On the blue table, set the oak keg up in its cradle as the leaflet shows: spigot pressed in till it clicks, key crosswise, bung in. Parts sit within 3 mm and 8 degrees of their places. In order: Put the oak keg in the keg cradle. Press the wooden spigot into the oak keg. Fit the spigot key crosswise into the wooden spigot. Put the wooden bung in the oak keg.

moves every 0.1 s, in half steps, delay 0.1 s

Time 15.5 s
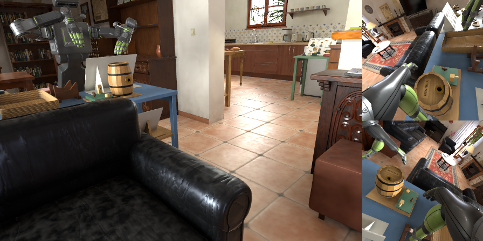C519 R335505669503599514555510417096t515488623i521606624m504606625r487607622l472604602e252477651 L397520673471595509505492600096t515537606i521371607m504370608r488369605l470377586e380486758

R541518519507508497500 L511482515506472515500
R522508510504504498500 L504490509504484509500
R506502504502502499500
hold
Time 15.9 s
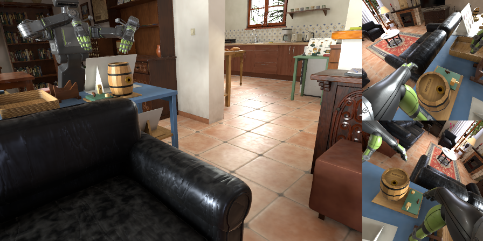C519 R342508671504598518552514416096t515488623i521606624m504606625r487607622l472604602e258479653 L399518675463593507491489599096t515537606i521371607m504370608r488369605l470377586e381485760

hold
hold
hold
R497498503
R497496503 L496496506
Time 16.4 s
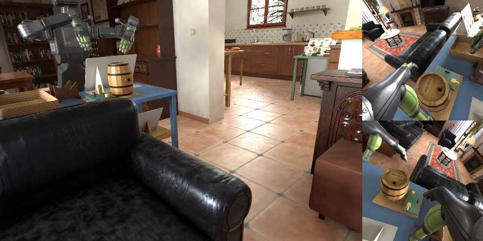C519 R342508671504598518552513416096t515488623i521606624m504606625r487607622l472604602e258479653 L399518675463593507492489599096t515537606i521371607m504370608r488369605l470377586e381485760

hold
hold
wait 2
Lt511490507i502497499m500498500r499500500
Lt543461513i506493496m501492500r498497499l498498497
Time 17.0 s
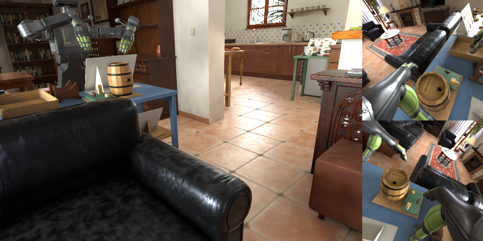C519 R341508671504598518552513416096t515488623i521606624m504606625r487607622l472604602e258478653 L399517675463593507492489599096t515536606i521370607m504369608r488369605l470377586e381485761

Lt560425502i510487490m501481496r495491496l493498497
Lt545399478i510487488m502479492r492488494l490497496
Lt519417468i507492491m501484490r492488490l484499495
Lt496451477i503496496r494493493
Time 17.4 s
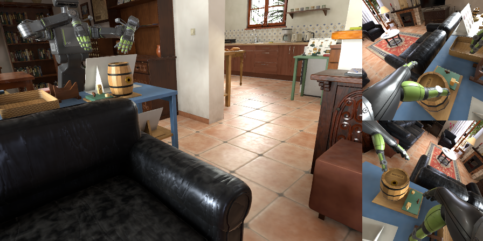C519 R341508671504598518552513416096t515488623i521606624m504606625r487607622l472604602e258478653 L399517675463593507492489599083t580449604i532356595m505347602r481357599l462376585e381485761

Lt491479491l491500498
Lt492490497
Lt494495499
Rt511509503i502508497m500503500r500501500 Lt497497498
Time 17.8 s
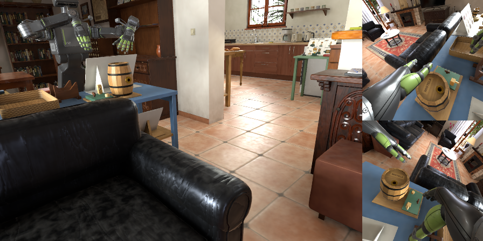C519 R341508671504598518552513416096t515488623i521606624m504606625r487607622l472604602e258478653 L399517675463593507492489599051t571415588i534354593m505343597r477352593l451377582e381485761

Rt541534500i505520490m500515497r499509497l498502499
Rt556567483i510533477m501535487r495521490l492508494
Rt542583464i511530475m502537483r492529484l487515487
Rt516564466m502530480r491530477l485514486
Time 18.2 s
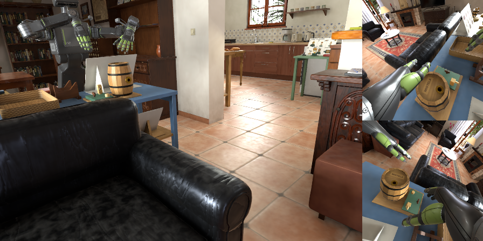C519 R341508671504598518552513416083t566534617i529632609m504633618r484622616l467608600e258478653 L399517675463593507492489599049t569413586i534354593m505343597r477352593l450376582e381485761

Rt497535479i504509489m501516485r494519482l487512485
Rt495514491m500509489r497510488l491507490
Rt496507496l495504494
Ri499494506m500494507r501495506l499498501 L497498503500498500500i500505506m500506507r501507509l501504505
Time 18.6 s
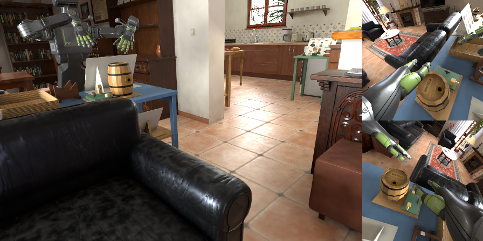C519 R341508671504598518552513416051t571585588i534646594m506656599r477647594l452622585e258478653 L399517675463593507492489599049t569413586i534354593m505343597r477352593l450376582e381485761

R506500498504506498500i498489512m500486514r502488512l502492508 L498500505503492503500i499511512m500512514r502514515l503509510
R514506492510512498500i498488512m500486514l502492508 L501502508506484508500i499511512m500513513l502509510e502494506
R524512485518520497500i498483514m500484513r502487511l503487511 L507506510507470517500i498513511m500513511r502513511l503510509e507502512
R533514481524528496500i500499501m500498502r500497503l500499501 L509508511510460522500i498515511m500514510r501505504l503513509
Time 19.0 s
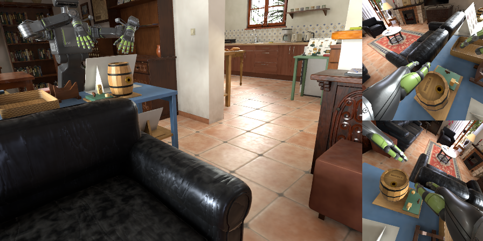C519 R344509670507597523547517413036t569587587i533634606m506643612r479636605l453614592e260480654 L399518676458591506483486597038t569413586i533365605m505356611r479366608l453385592e383486763

R539516479526532495500t498501500i500496503m500496503r500495505l501498502 L508512514512456523500i499505504m500508505r501507505l501504503
R538518477526532495500t496503499i499493504m500492505r501492506l501496503 L508512514512454523500i500501501m500501501r500500499l500501500
R538520477526532495500t495503499i498488508m500487508r501489507l502492506 L509512516510454524500t499499500i500502501m500503502r500501501l501502502
R538518477526532495500t495503498i498491506m500489506r501491505 L506512515510456524500t497498500i499506503m500507505r500504503l502506504
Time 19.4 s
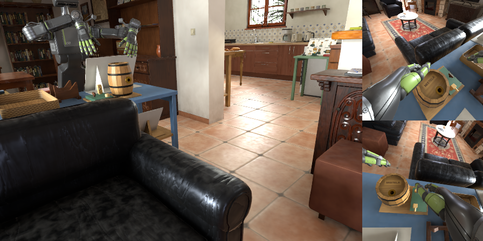C519 R353513666517590540526535410025t566589586i532625613m506633619r480627613l455608598e266484656 L401521678442581496455472585029t569413586i532373612m505364617r480372612l455392597e386489769

R536518478526532495500t496503498i499491504m500490505r501492504l501496502 L508510514513456525500t495496499i499508504m500511506r501509505l502507504
R536518478525532493500t505497501i500502499m500503498r501500500l500499500 L508512514513454525500t494496498i499507504l501504502
R536518478525532493500t506497502r500502499 L506512515512454523500t502502501i500499500m500498499r500502501l499499499e509506520
R536520478526532495500t505496502m500506497 L506512515512454523500t504503501e509502520
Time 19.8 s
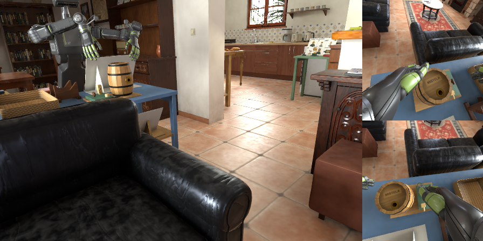C519 R363517661532580552506553415017t566590585i530619616m506626623r481620617l456603600e271487659 L403524680432570481436455562015t564409585i530382616m505375623r480380616l457399601e388492775

R537518480526532495500 L505510515513456525500m500496498
R535518480526532495500 L505510515513456525500l500499500
R531518480524530496500 L504512514512454523500
R530518483522528495500 L500510511510454524500
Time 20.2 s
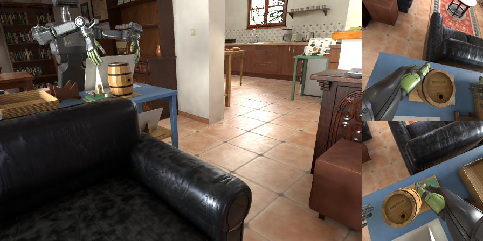C519 R372521656547567558489569429023t568588587i531622615m506630621r480622616l456604600e278489663 L405526683430560462429437533023t568412586i531378615m505370621r480378616l456396600e389493780

R520516487520526496500 L499508507510456524500
R509514492518522497500 L497506503513456525500
R502514495515518495500 L494506501513454525500
R500514496514518496500 L490504498512454523500
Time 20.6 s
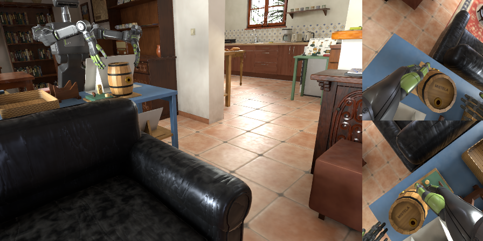C519 R377524654559556558479580443023t569587587i531622615m506630621r480622616l456604600e281492665 L405528683436552443436423502023t568412586i531378615m505370621r480378616l456396600e390495782

R500514496514518498500 L490504498513454525500
R502516499514516498500 L491506500510458524500
R501528502512514497500 L490520498509464520500e498504494
R502544504508512499500 L491538495509470516500
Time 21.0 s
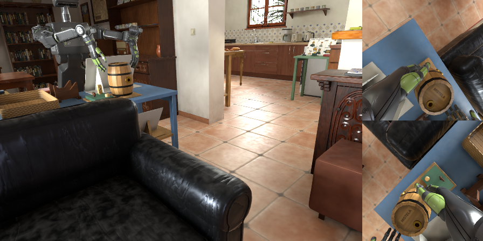C519 R379528653567549555474586455023t569587587i531622615m506630621r480622616l456604600e281495666 L404530682449547428455414477023t568412586i531378615m505370621r480378616l456396600e390496782

R504566505504506498500 L489562490506482508500
R506584508502502499500 L489582490502492504500
R504572509 L492572492
R503548507 L492550497500500500500
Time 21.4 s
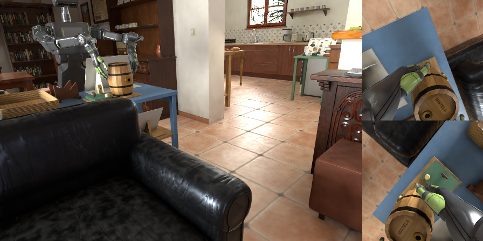C519 R381544654570547554473587459023t569587587i531622615m506630621r480622616l456604600e282503669 L403545680455546424463412469023t568412586i531378615m505370621r480378616l456396600e387503780

R500520504 L495522498
R495504504 L496504500
hold
hold
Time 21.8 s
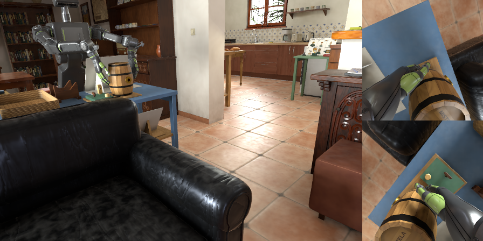C519 R381549654570547554473587459023t569587587i531622615m506630621r480622616l456604600e282504670 L403550679455546424463412469023t568412586i531378615m505370621r480378616l456396600e387504780

hold
hold
L496496500
hold
L497496499
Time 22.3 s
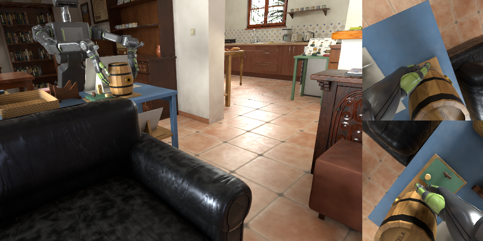C519 R381549654570547554473587459023t569587587i531622615m506630621r480622616l456604600e282504670 L402550679455546424463412469023t568412586i531378615m505370621r480378616l456396600e387504780

hold
hold
hold
R498496505 L495496498
R501496508 L491496495
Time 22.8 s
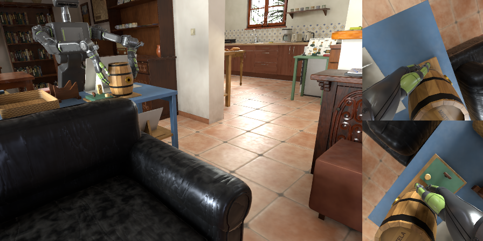C519 R381548654570547554473587459023t569587587i531622615m506630621r480622616l456604600e282504670 L402550678455546424463412469023t568412586i531378615m505370621r480378616l456396600e387504779

R507496510501500497500 L489496490502500499500
R512494512 L487498486501500497500
R513496516 L485498485
R512496519 L483498486
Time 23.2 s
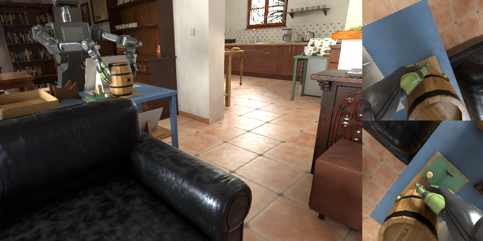C519 R384548657570546554473587460024t569587587i531622615m506632620r480622616l456604600e285503671 L400550676455547424462413468024t568412586i531378615m505368620r480377616l456396600e386504777

R513496520 L481496482500500500500
R515496524501500497500m500495503 L478498479m500505503
R518496527i500499500m500493504r500496502 L474498476m500507504r501504502
R522498530i500497501m499491505r500494503 L474498474i500502501m500509505r501506503
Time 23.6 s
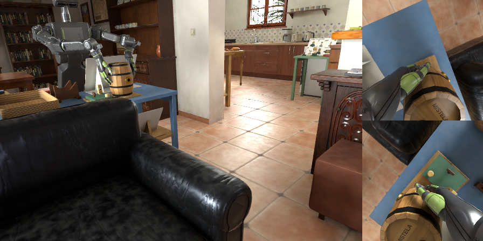C519 R386548658570549552471586458028t569587587i531625613m506637616r480628612l456604600e287502673 L399550674457551425461415465028t568412586i531376613m506363616r479372612l456396600e385503774

R522498530m499488507r500492505 L474498474m499512507r501508505
R520498531i499495503m499486509r501490506 L474498474i499505502m499514509r502510506
Ri499494504m499484510r501488507 Li498506503m499516510r502512507
Ri498493504m499481511r502486508 Lm499519511r502514508
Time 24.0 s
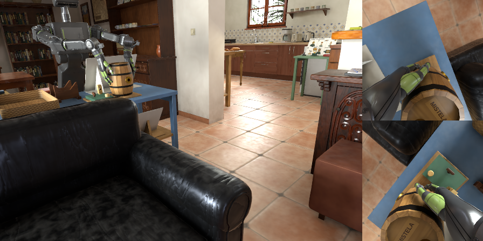C519 R386548659569551551469584456030t569587587i532626612m506639615r479629611l456604600e289501674 L399550673458553426459416463029t568412586i532375612m506361616r479371611l456396600e384502772

Ri498492505m498479511r502485509 Li498507504m499520511r502515509
Ri498491505m498478511r502484509 Li498507504m499522511r503516509
R519494529m498477511r502483509 L473494477i498507504m499523512r503517509
R520488531i498492504m498477511r502483509 L472488475i498507504m499524512r503518509
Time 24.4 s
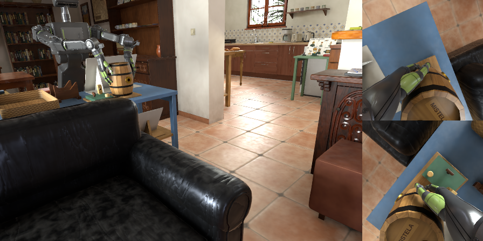C519 R386549658569552551469584456027t569587587i532623614m506636617r479626613l456604600e289501674 L399551673458554427459417462027t568412586i531377613m506364617r479373613l456396600e384502772

R521478533m499476512r503483509 L472480475i498507504m499525512r503518509e498498494
R521464533i498492504m499475512r503482509 L470466476i498507504m499526512r504519509
R519450533509498485500m499474512r503481509 L467450475m499527512r504520509
R517444530505498482500m498473512 L467442469482502503500i497507504m498528513r503520510
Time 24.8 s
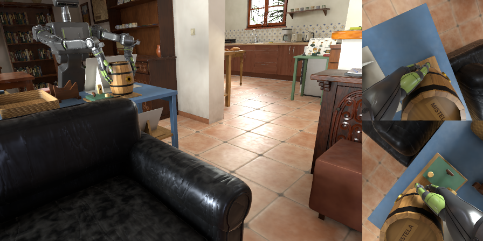C519 R387545658569552550469584455026t569587587i532622614m506635618r479626614l456604600e288499673 L400547673458554427459417462026t568412586i532378614m506364618r480374613l456396600e385500773

R520442522503498477500i497493504m498472512r503480509 L470440461476504500500i497507504m498529513r503521510
R525444513499498472500m498471512r503480509 L474444450472504495500i497507504m498530513
R528446505495498467500m498470512r503479509 L476448440468504492500m498530512r504521509
R531448502492496466500m498470512r504479509 L477450436466506491500m498531512r504521509
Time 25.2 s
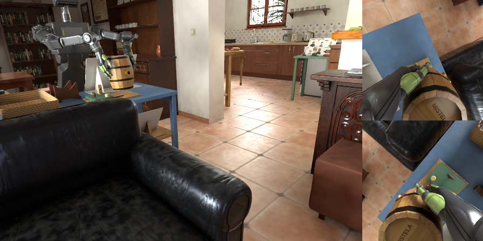C519 R388536653574550545477582447025t569587587i531621615m506634619r479624615l456604600e283498669 L401538668463551422450419471024t568412586i531379615m506366619r479376615l456396600e386497772

R531450502489496465500i497493503m498469512 L476450434464506487500m498531512
R531450502489496464500m498469513r504479509 L476448434464506487500i497505503m498532512r504521509
R531452502490496463500i497494503m498469512 L474448435464506487500
R532452504490494463500m499469512e500520504 L474450435464508487500m499532512r505521509
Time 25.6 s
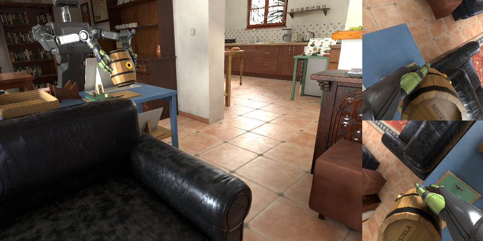C519 R390528644582544537489575434023t569587587i531620615m505632620r479622616l456604600e279498665 L405531659470544416436425483023t568412586i531380616m505368620r479377615l456396600e385496771

R534454503490494463500i497496502m499468512 L473452433464510487500i497504502m499532511r505521508
R534456503489492464500r505481507 L475452432463510485500i497503502m499533511
R537456504489492464500i497497502 L473454433463510485500i497503501r505521508
R537456504489492464500m499468511r506482507 L471456434464510487500i498502501
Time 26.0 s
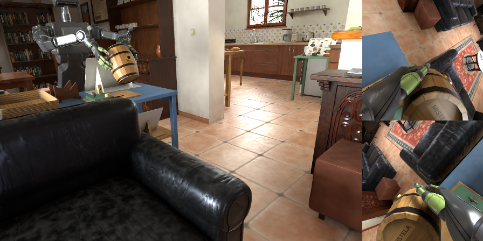C519 R393522635589535530501564423023t569587587i530620615m505631620r479620616l456604600e276500664 L409524650475536410423436496022t568412586i530381616m506370621r479379616l456396600e383497768

R537456504489490464500i498498502r506483507 L471454434464512487500i499501500m499532511r505520508e475508458
R537458504487490464500i498498501m500468511 L471454432465514485500r506519508e472504455
R537460506487488464500i498499501m500468511r506484507 L471456432465514485500i499500500e468504451
R536460508488488466500 L470456437465514485500
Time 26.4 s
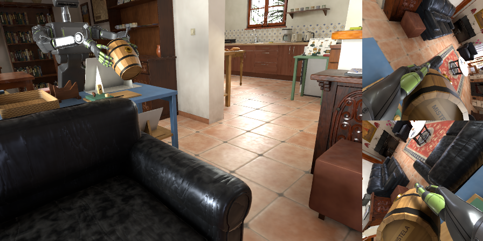C519 R396516626594524525510550414023t569587587i530620616m506631621r480620617l456604600e276501664 L413518641479525406414449506022t568412586i530381616m506370621r480379616l456396600e380497762

R534456514486488467500i499499500m499467511r506485506 L466452441465514485500i500499500r506518508
R530450524483488466500i499499500 L459450450467516484500r506518507
R523446534483488466500r505486506 L453446462466516482500i501499499m498531511
R516444543483486466500r505487505 L448442470466516482500i501499499
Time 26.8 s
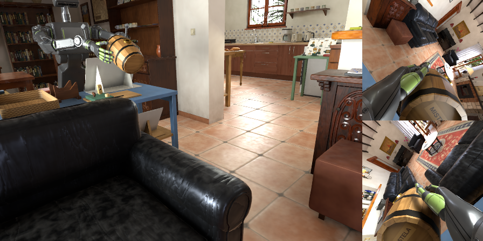C519 R399509619597511521516534407023t569587587i529620615m506630621r480620617l456604600e278503666 L416511634481513403407467514022t568412586i530380615m506371622r480379617l456396600e376499757

R513442551484486468500i501500500 L442444477469518483500r505517507
R512444554481486471500r505488505 L442446477471518482500m497529510r505516506
R514446557479486472500i501501500r505489505 L444450476471518484500r505515506
R516452556482484477500i501501499r505490505 L444460476477518488500m497528509
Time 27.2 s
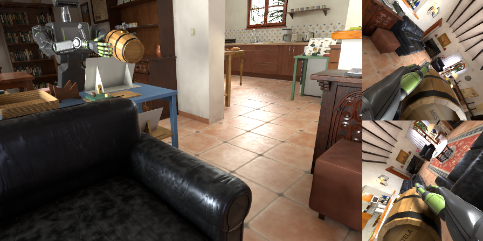C519 R398502618598498519519519404023t569587587i530621615m506630621r480619617l456604600e278508668 L415502633481502402403484519022t568412586i531379615m506372623r480380617l456396600e373505756

R516460558488484481500 L445470478482518493500m497527509r506514506
R516464558r505491504 Lm497526509r506513506
Ri500501500
Rm500468511r505492503 Lm496525509
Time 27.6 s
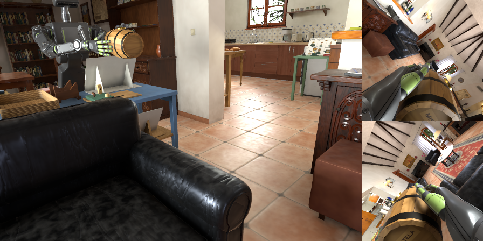C519 R398502618598497519520513403023t569587587i531622614m504630621r480619617l456604600e278510669 L415499633481498402402489519022t568412586i531379615m507372622r480378616l456396600e371508755

Rr505493503 L446484480m496524509r505515506
R493494505500500500500m502468511 L496496506500500500500r505515506
Rr505494503 Lm495524508
Rm503480506r500502499 Lm498513503
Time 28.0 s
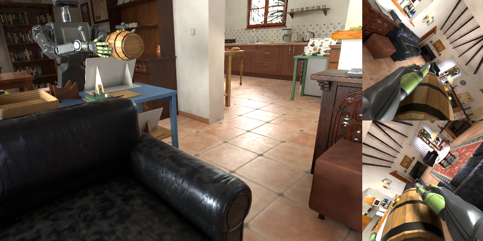C519 R398503616599499516516514402011t569587587i531622615m504605630r485613620l456604600e280510670 L416499633484499401402490516012t568412586i531379615m503393630r485390621l456396600e370509755

Rm502505499r496507496 Lm501489496r498496499
R495498509m501524493r495508496 Lm503479493r496488495
Rm500526491 Lm503479492r496488494
Rm500519492 Lm502487494r497492496
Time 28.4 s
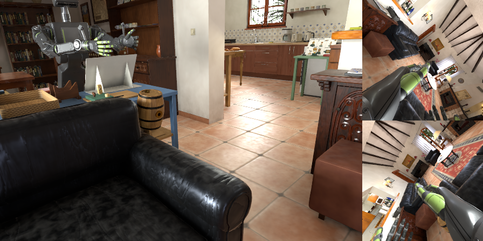C519 R398502618598498519519513403019t569587587i531622615m506621626r480621616l456604600e279509669 L415499633481498402402489519020t568412586i531379615m505376624r482381618l456396600e371508755

hold
hold
hold
hold
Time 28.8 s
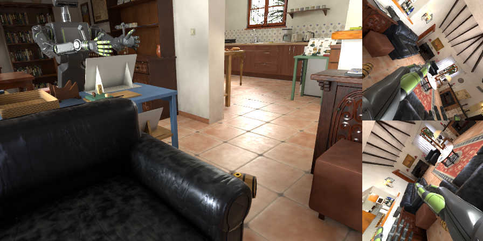C519 R398502618598498519519513403023t569587587i531622615m506630621r480622616l456604600e279509669 L415499633481498402402489519023t568412586i531379615m505370621r480378616l456396600e371508755

hold
hold
hold
hold
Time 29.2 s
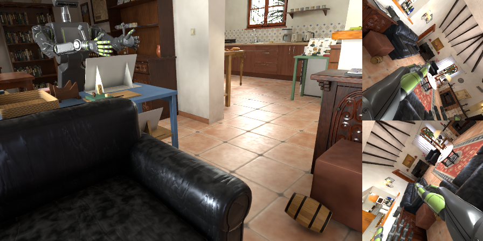C519 R398502618598498519519513403023t569587587i531622615m506630621r480622616l456604600e279509669 L415499633481498402402489519023t568412586i531379615m505370621r480378616l456396600e371508755

hold
hold
hold
hold
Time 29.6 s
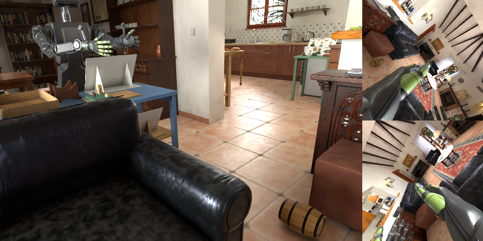C519 R398502618598498519519513403023t569587587i531622615m506630621r480622616l456604600e279509669 L415499633481498402402489519023t568412586i531379615m505370621r480378616l456396600e371508755

hold
hold
hold
hold
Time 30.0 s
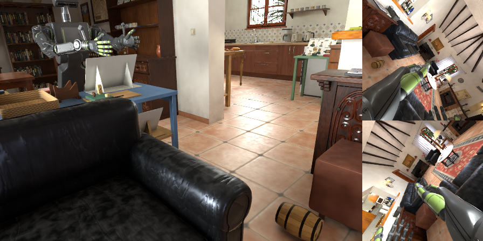C519 R398502618598498519519513403023t569587587i531622615m506630621r480622616l456604600e279509669 L415499633481498402402489519023t568412586i531379615m505370621r480378616l456396600e371508755

hold
hold
hold
hold
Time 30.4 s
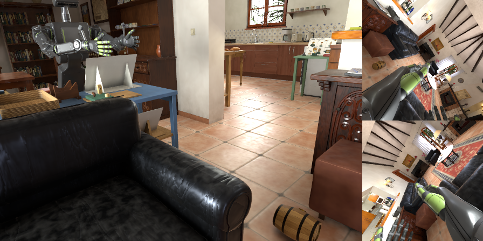C519 R398502618598498519519513403023t569587587i531622615m506630621r480622616l456604600e279509669 L415499633481498402402489519023t568412586i531379615m505370621r480378616l456396600e371508755

hold
hold
hold
hold
